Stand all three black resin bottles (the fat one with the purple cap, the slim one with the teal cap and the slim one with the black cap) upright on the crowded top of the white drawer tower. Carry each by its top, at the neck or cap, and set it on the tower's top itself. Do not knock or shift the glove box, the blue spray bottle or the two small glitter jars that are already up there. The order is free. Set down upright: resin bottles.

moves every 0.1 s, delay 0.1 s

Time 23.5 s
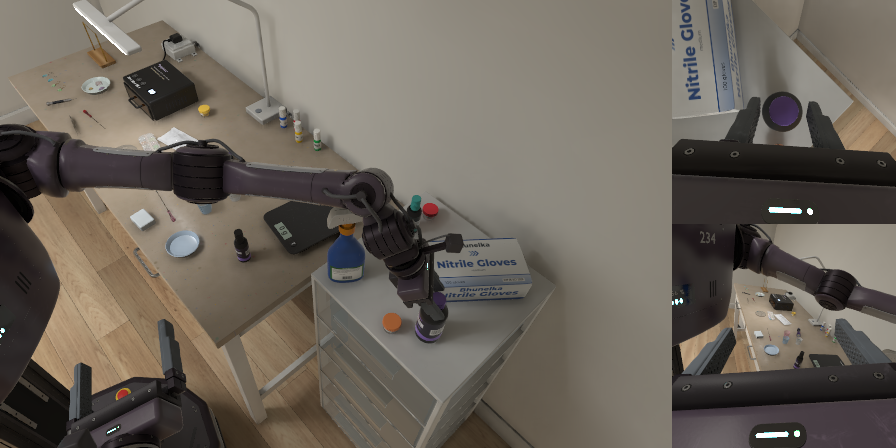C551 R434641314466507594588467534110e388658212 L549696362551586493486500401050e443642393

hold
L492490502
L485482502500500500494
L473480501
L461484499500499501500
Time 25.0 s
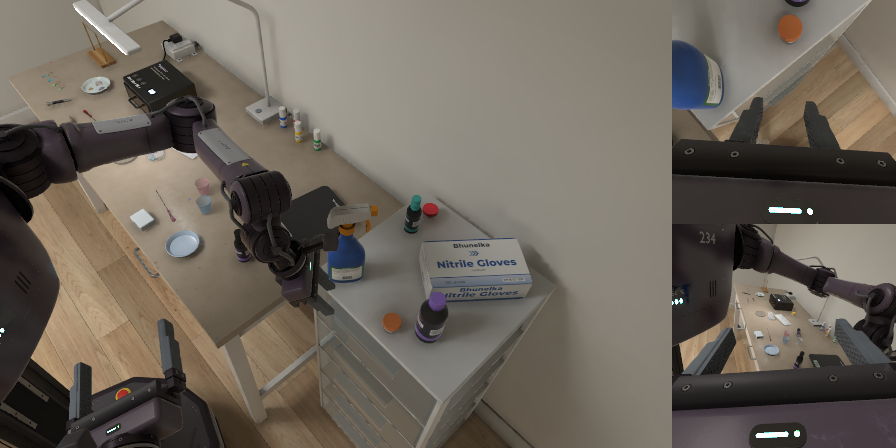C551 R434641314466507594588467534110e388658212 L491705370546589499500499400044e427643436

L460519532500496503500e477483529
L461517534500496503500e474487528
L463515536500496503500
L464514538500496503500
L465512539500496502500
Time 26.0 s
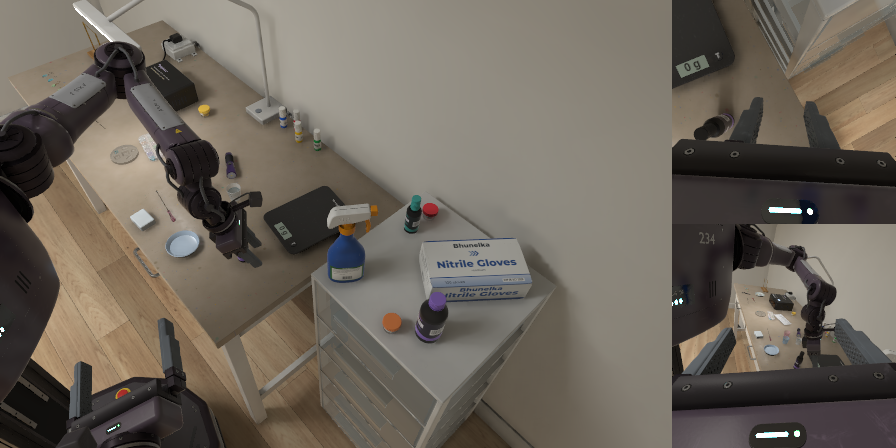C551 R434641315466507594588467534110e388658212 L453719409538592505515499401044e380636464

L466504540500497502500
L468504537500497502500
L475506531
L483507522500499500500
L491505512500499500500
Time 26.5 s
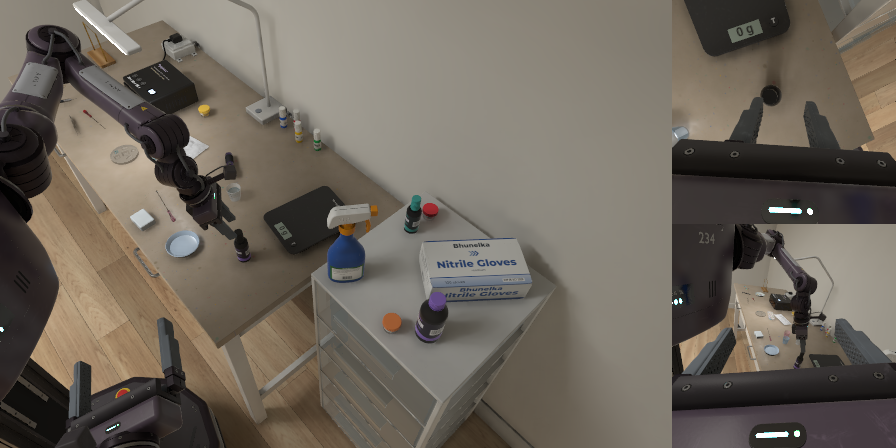C551 R433641315466507594588467534110e388658212 L436723430535593507519500402044e354629464

hold
hold
hold
hold
hold
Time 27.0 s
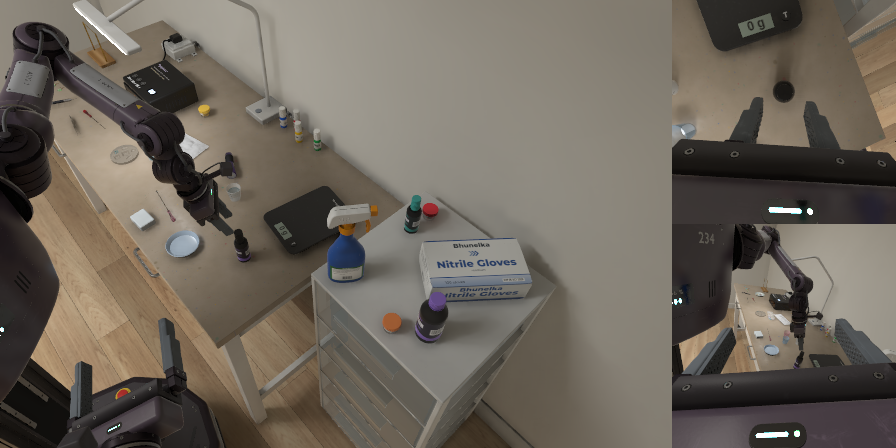C551 R434641315466507594588467534110e388658212 L436723431535593507520500402044e353628464

L500500499
L501500498
hold
hold
hold
L502508500
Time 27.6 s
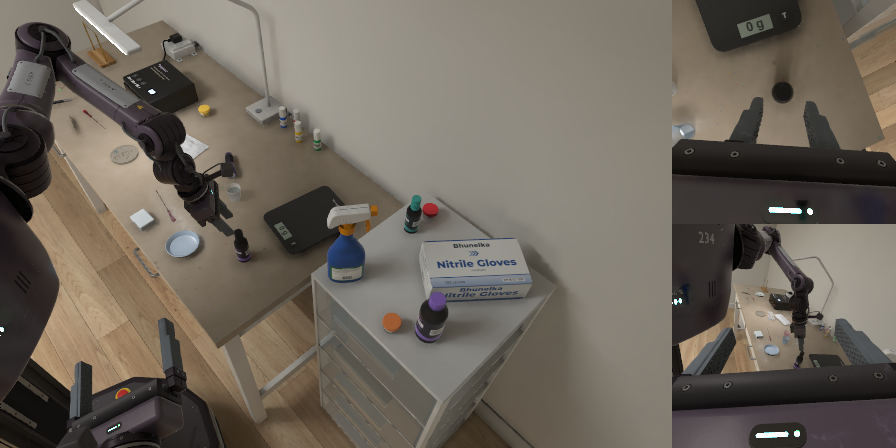C551 R434641315466507594588467534110e388658212 L436723430535593507520500402044e354629464

L505517500
L507522501500500501500
L508523501
L506519501
L504513501500500500460
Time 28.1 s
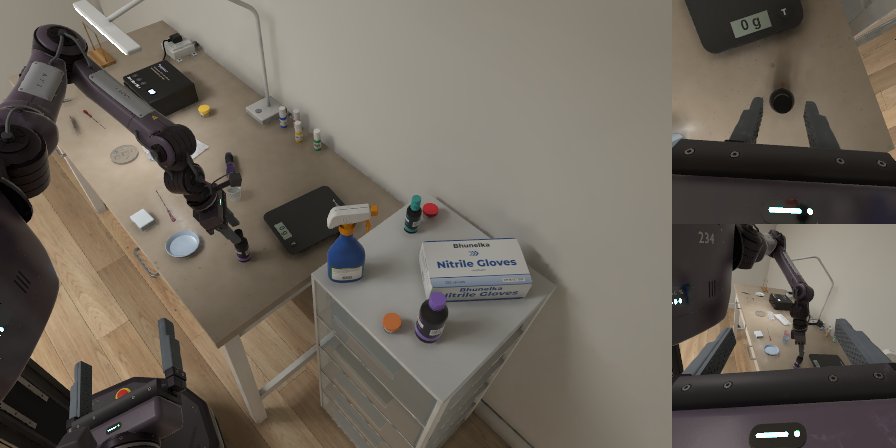C551 R434641315466507594588467534110e388658212 L440735431534594507520500402044e363631465

L501506500500500500460
L500502500500500499460
L500500499500500499460
L499499500500500500472
hold
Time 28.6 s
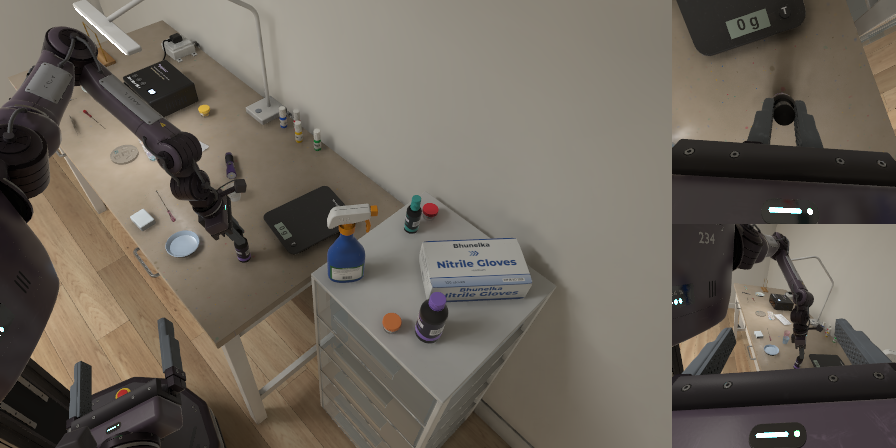C551 R434641315466507594588467534110e388658212 L441737431535594507520500402020e364632465

hold
L499499499
hold
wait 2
L501489499
L504477498
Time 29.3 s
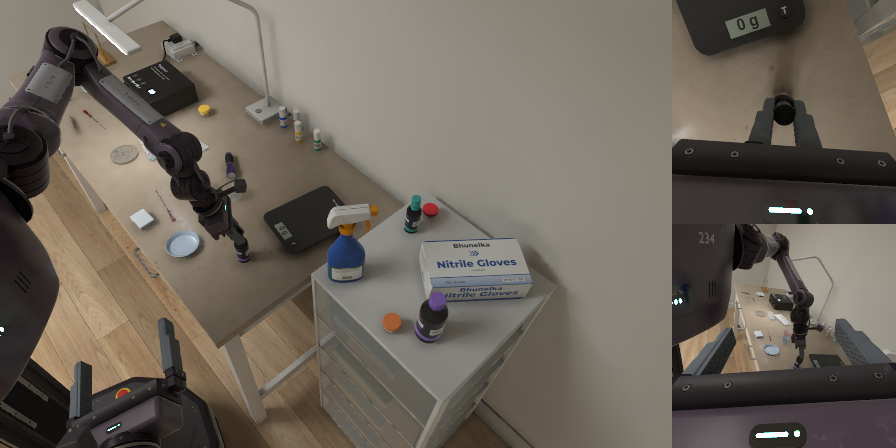C551 R434641315466507594588467534110e388658212 L442734431535594507520500402020e364631465

L512467497501502500500
L521462496501505500500
L530461497500508500500
L537463500500508500500
L541467503500509500500
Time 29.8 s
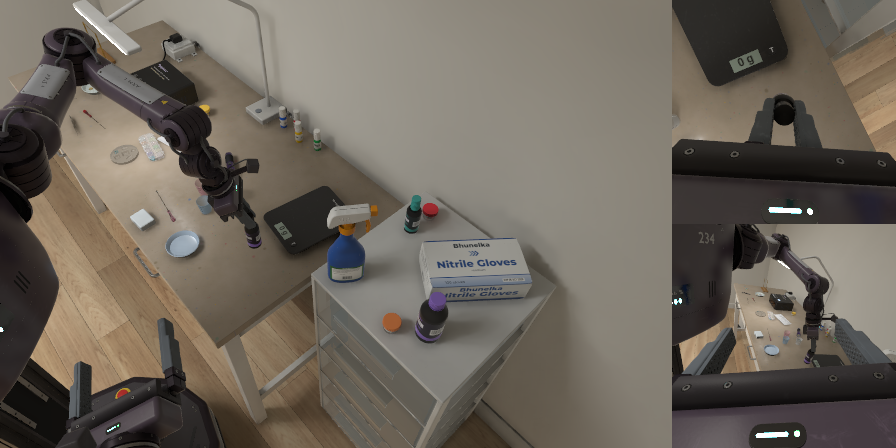C551 R434641315466507594588467534110e388658212 L457714430535594503508500400020e369633465

L543470505500510500500
L544473507500509500500
L545475507500509499500
L547478506500510499500e539500492
L548481504501510500500e543498488
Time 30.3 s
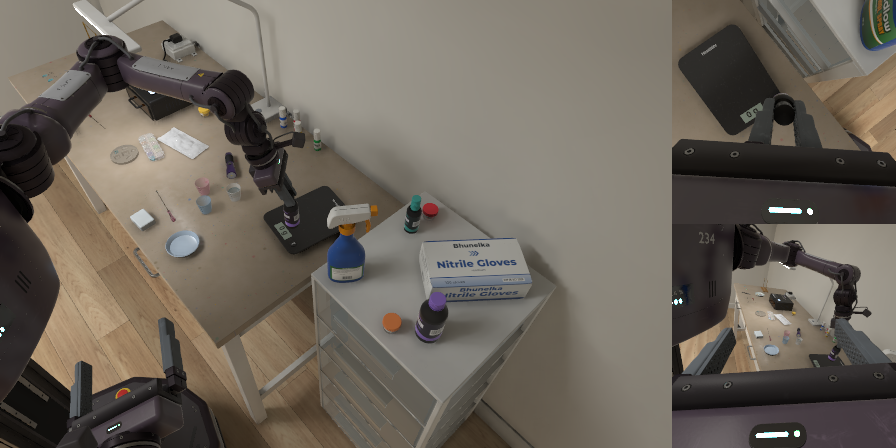C551 R434641315466507594588467534110e388658212 L480702434535594496491499400020e387634463

L550484501501510499500e546498484
L550488497500510499500e547499480
L550491493500510499500e547496475
L550494490501509500500
L550497487501509500500
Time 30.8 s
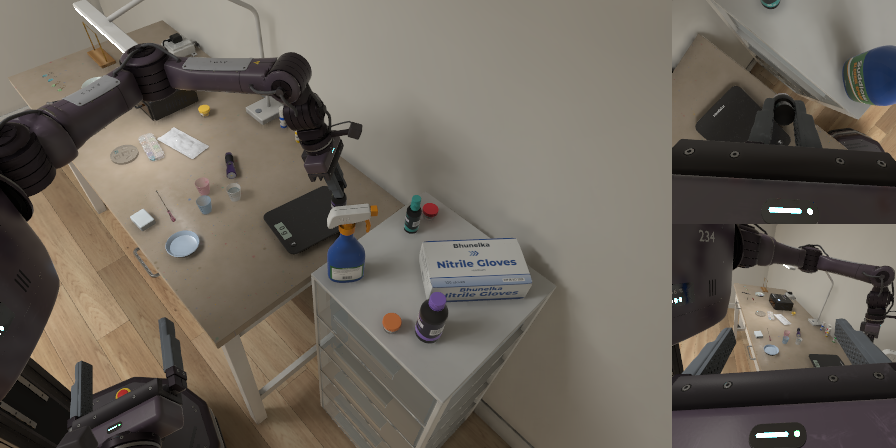C551 R434641315466507594588467534110e388657212 L509696432533594490471500404020e413632450

L547502484500508499500
L540506484500506499500e541493452
R498499499 L533509486501505500500e539491446
L526508490501503499500
L516509493
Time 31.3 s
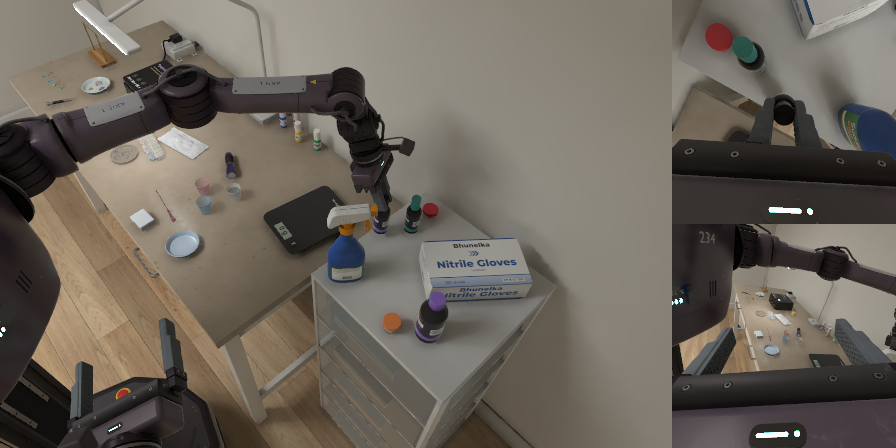C551 R434641314466507594588467534110e388658212 L532700424532594486460500408020e435629424

L506511496500500499500
L500509499
L497506501
L495504500
L495502499
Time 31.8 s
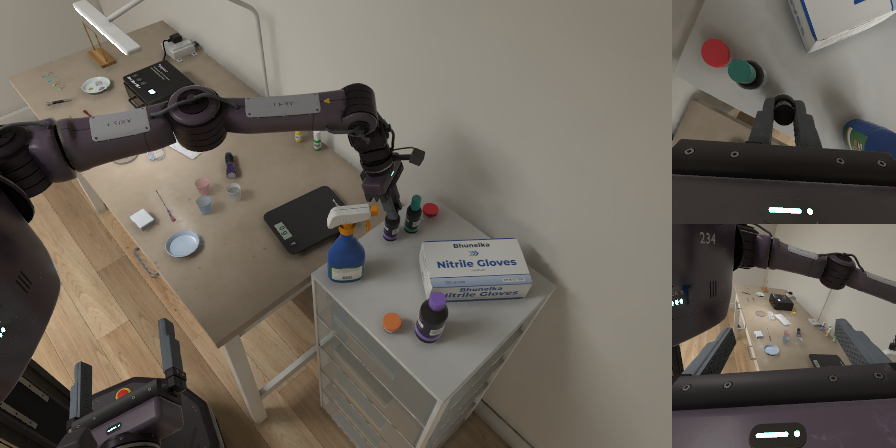C551 R434641315466507594588467534110e388658212 L534704424532594486460500408020e438632417

hold
L496500499
hold
hold
L496500499500500500517
hold
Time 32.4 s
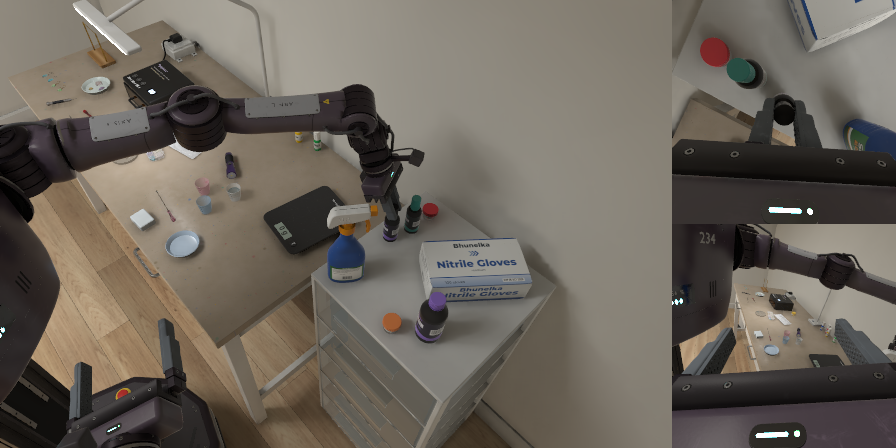C551 R434641314466507594588467534110e388658212 L534704424532594486460500408020e438632417

hold
hold
hold
hold
L496498500500500500505
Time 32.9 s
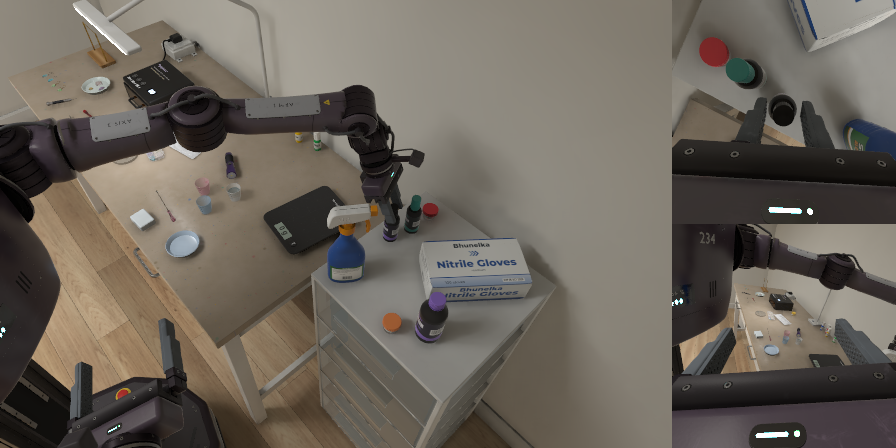C551 R434641314466507594588467534110e388658212 L534705424532594486460500408042e438632417

hold
hold
hold
L495496499
L492489500
L489480502
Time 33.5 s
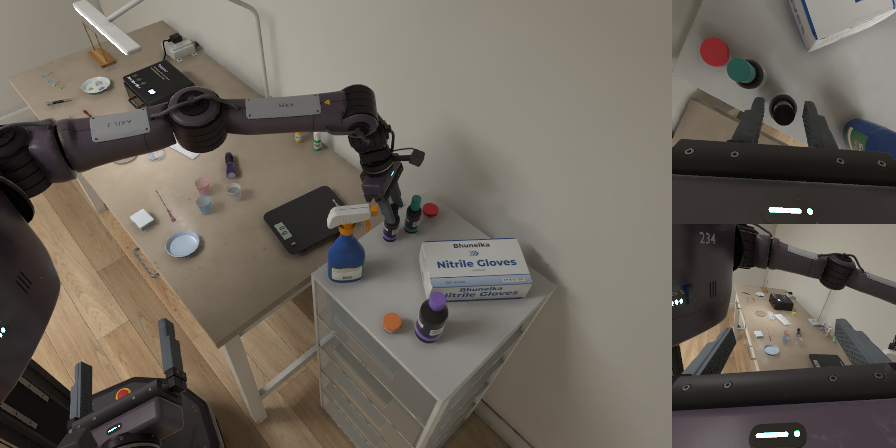C551 R434641314466507594588467534110e388658212 L533702424532594486460500408042e437631419

L486471504
L484465505
L484462505
L485464504
L487469504
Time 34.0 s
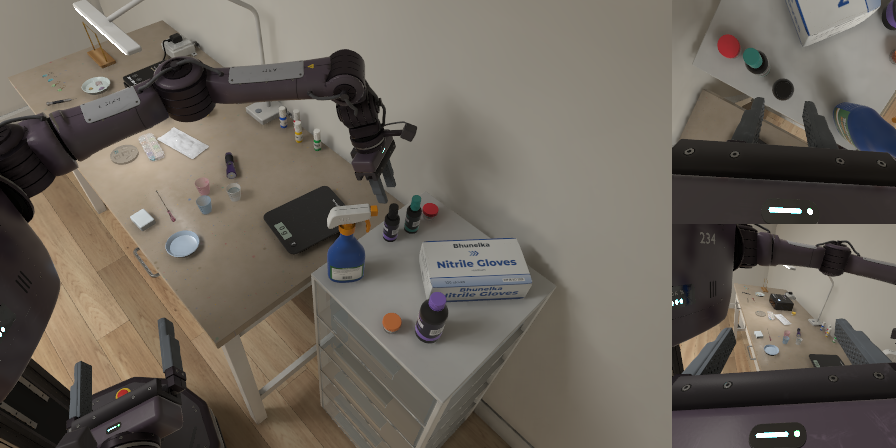C551 R434641315466507594588467534110e388658212 L527686426532594486460500408042e430622431

L491479503e496486501
L495491500e499491498
Le502498496
hold
hold
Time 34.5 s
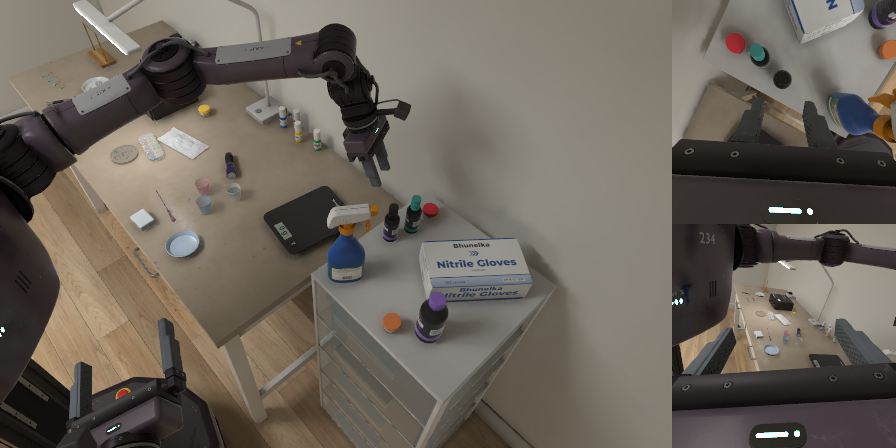C551 R434641314466507594588467534110e388658212 L525679427532594486460500408042e428619433

L498499500
hold
hold
hold
hold
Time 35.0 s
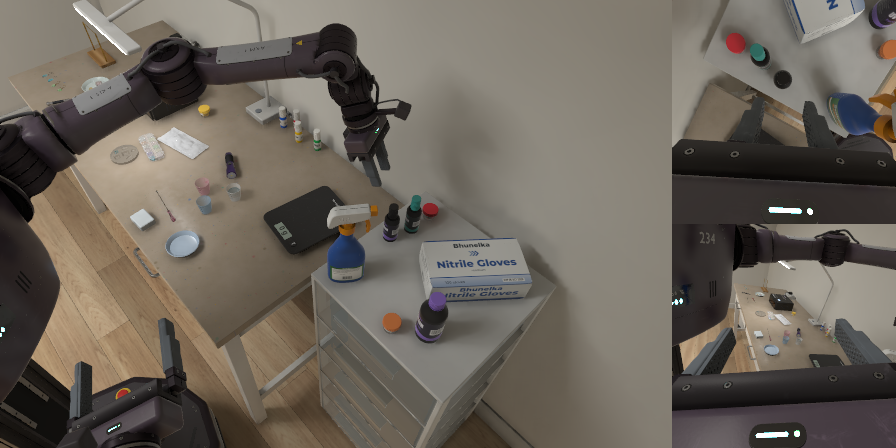C551 R434641315466507594588467534110e388658212 L525679428532594486460500408042e428618433

hold
hold
hold
hold
hold
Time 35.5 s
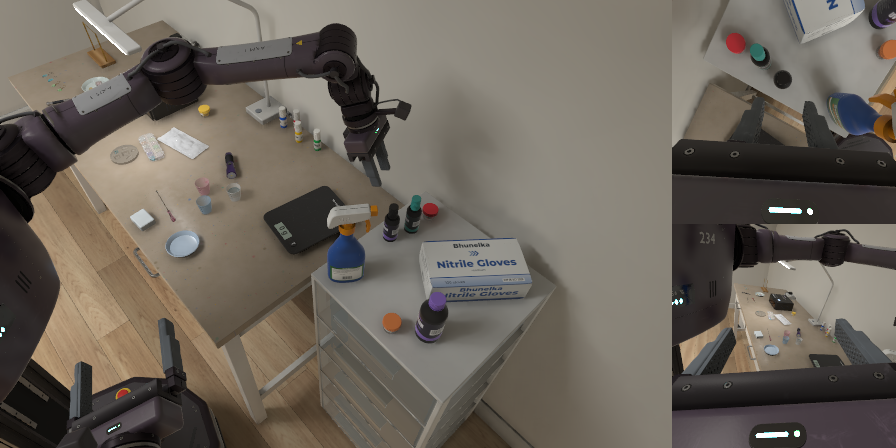C551 R434641315466507594588467534110e388658212 L525679428532594486460500408042e428618433

done
